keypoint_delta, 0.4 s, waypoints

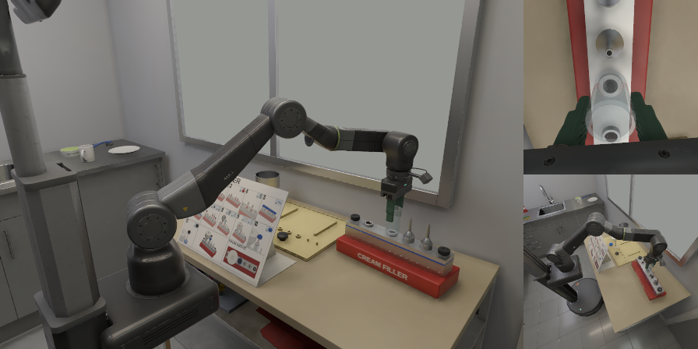R 402 488 1031, 0 100 0, -72 0 -70, 42. Base. Camera 665, -1 32 95, 100 2 0

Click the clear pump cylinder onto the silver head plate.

R500506501493500494507500508 B500500500
